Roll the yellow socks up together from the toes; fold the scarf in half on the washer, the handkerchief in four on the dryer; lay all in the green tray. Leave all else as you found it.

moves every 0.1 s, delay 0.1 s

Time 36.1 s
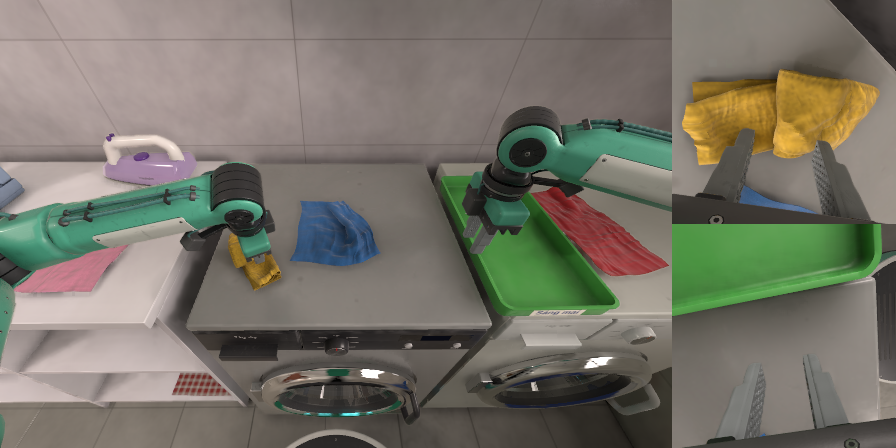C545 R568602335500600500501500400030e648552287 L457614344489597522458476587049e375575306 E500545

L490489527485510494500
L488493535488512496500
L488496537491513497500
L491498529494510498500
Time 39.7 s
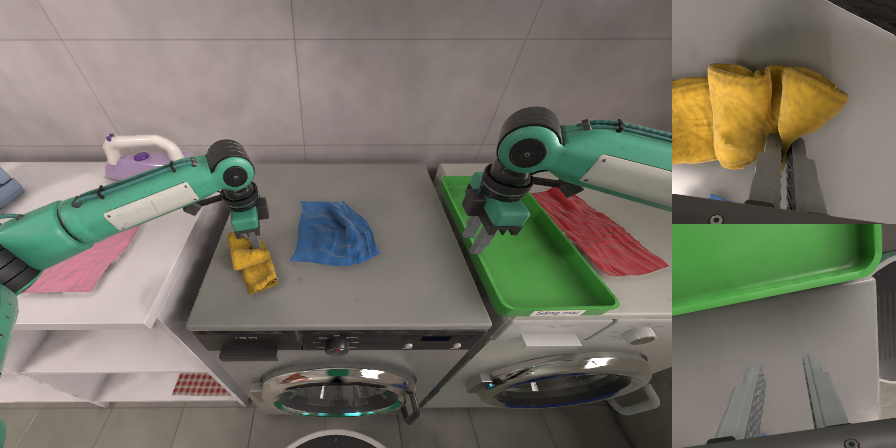C545 R568602335500600500501500400030e648552287 L454620351498600509475490596005e374577304 E500545

L507482485522496507500
L507487484523496507500
L508491483521495506500e510495509
L509498479519494507500e515491515
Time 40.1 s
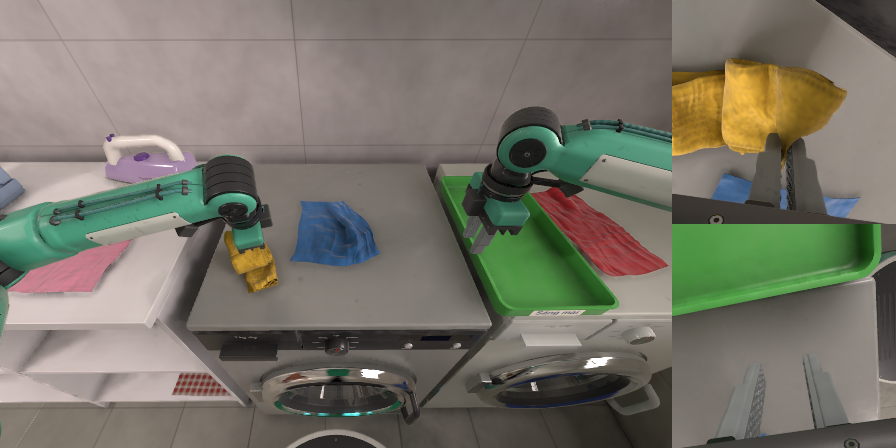C545 R568602335500600500501500400030e648552287 L457613345487590541472457586005e376575307 E500545

L510504477517493507500e522487520
L512511475514493505500e529485523
L512515475510494504500e531488523
L508516481505495502500e526493516
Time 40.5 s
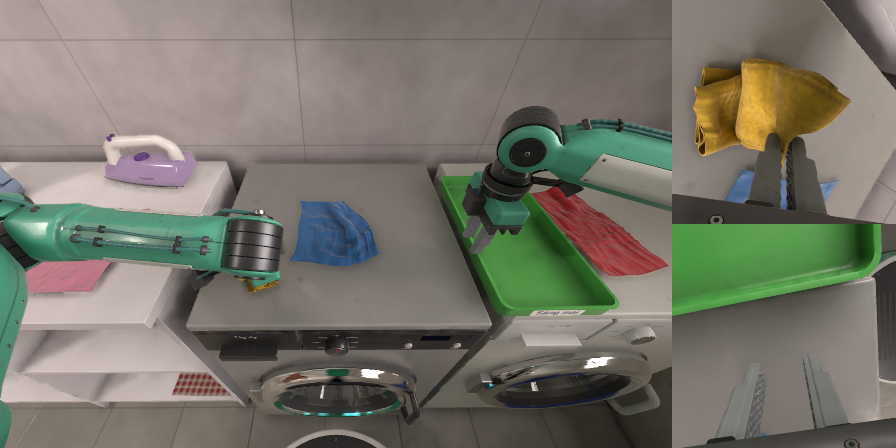C545 R568601335500600500501500400030e648552287 L462616335474576560469435570005e388569316 E500545

L505513487500496500515e515492510
L503505490493498497500e504485503
L503496492488500494530e492478497
L502494493488500494500e488480495
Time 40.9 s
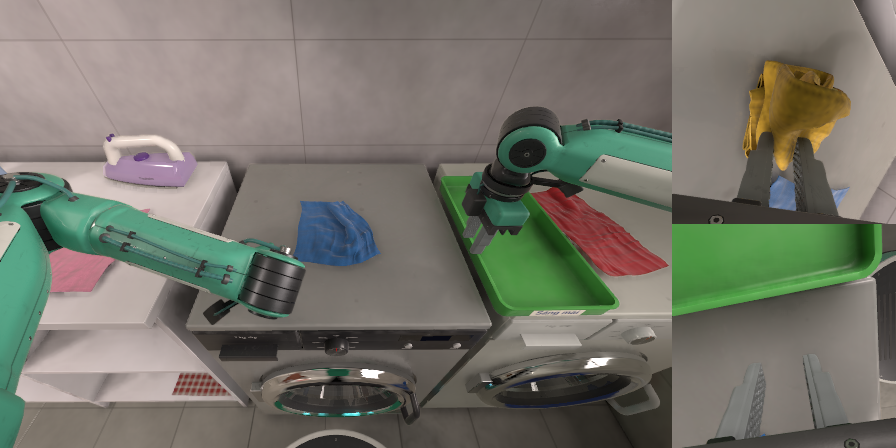C545 R568602335500600500501500400030e648552287 L465620330473579555465439571030e390563318 E500545

L501496494489500495506e490486495
L501494495486500493500
L501491495482500491500
L500484498479500490500
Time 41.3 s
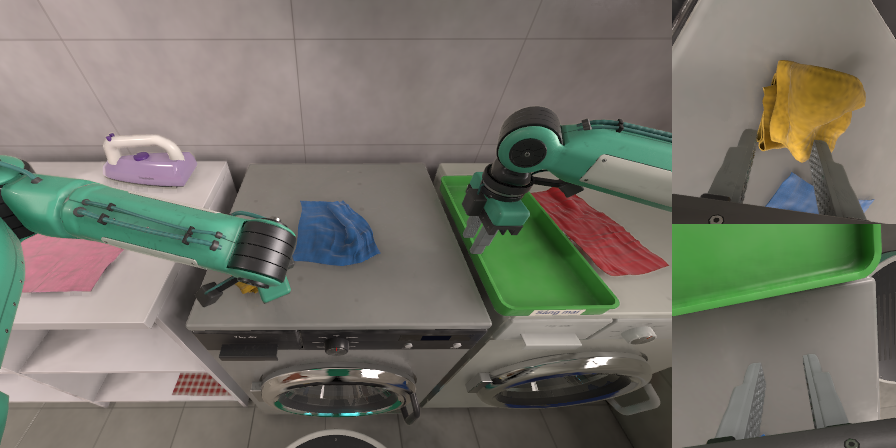C545 R568601335500600500501500400030e647552287 L466617327482591537460458582041e383558314 E500545

L498479502478501490492
L495475509480503490500
L492475515484506492496
L488480519490512496500
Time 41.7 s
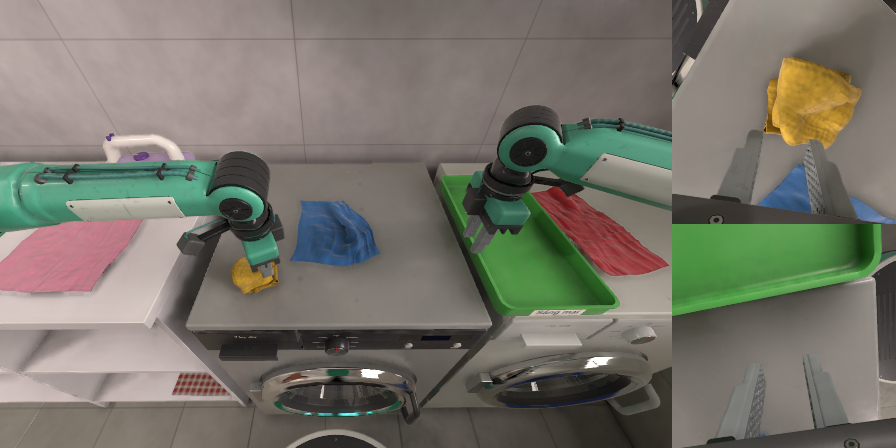C545 R568601335500600500501500400030e648552287 L465608330496600508459492591030e376556308 E500545

L487486522495518498500
L487490523498521499500e495496496
L487493521500521500500
L490495515501517501500
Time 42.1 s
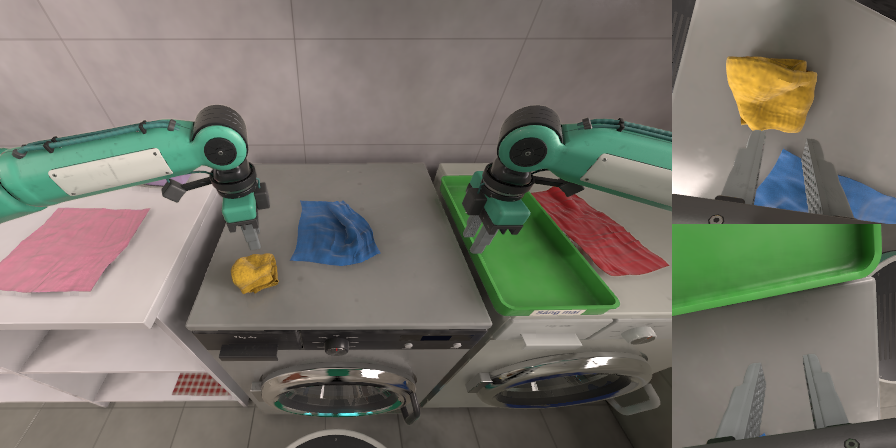C545 R568601335500600500501500400030e648552287 L459602340501600500485500599030e373555306 E500545

L493497509500511501500
L496498504500505500500
hold
L500499499
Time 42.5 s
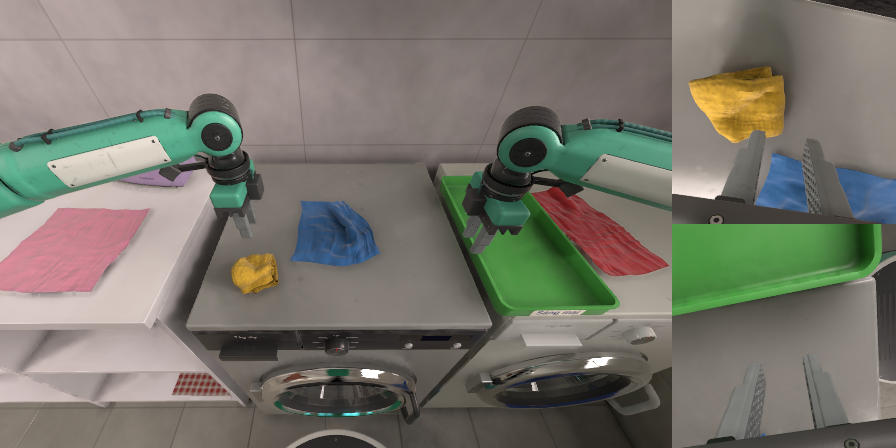C545 R568601335500600500501500400030e648552287 L456601344500600500499500600030e373555306 E500545

hold
B500499499
B502493495
B504483486
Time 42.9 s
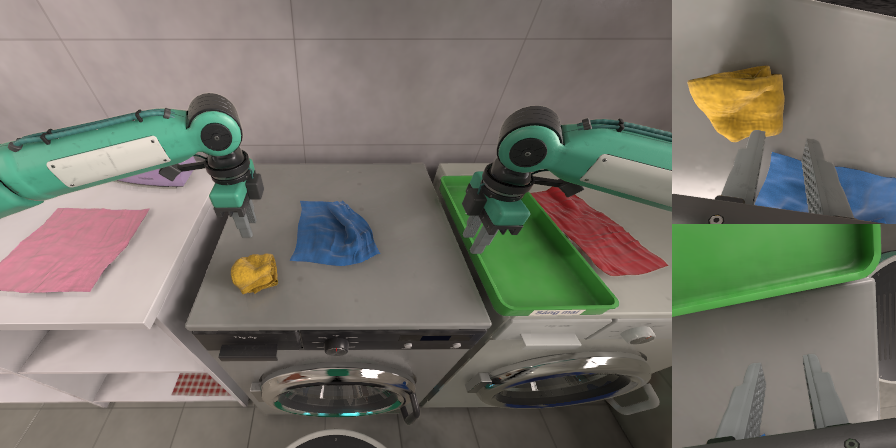C545 R568601335500600500501500400030e649552287 L457601344500600500499500600030e374555306 E500545

B507471476
B509460467
B511451460
B512444455
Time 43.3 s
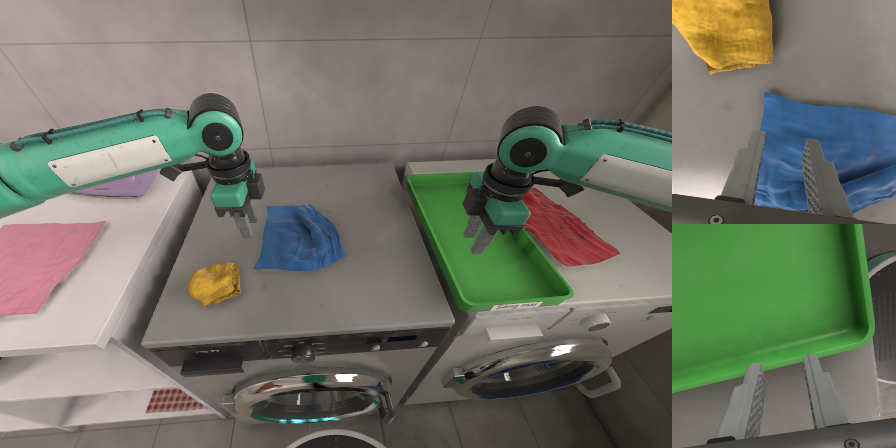C545 R568601335500600500500500400030e649552287 L457601344500600500499500600030e374555306 E500545

B513440452
B513439451
B513441452
B512444454
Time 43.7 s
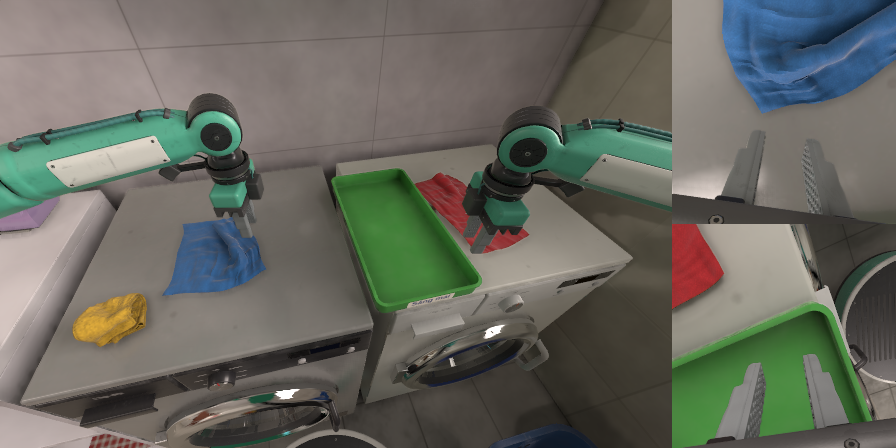C545 R568601335500600500501500400030e648552287 L457601344500600500499500600030e373554305 E500545

B511451459
B509459466
B507470474
B504482485
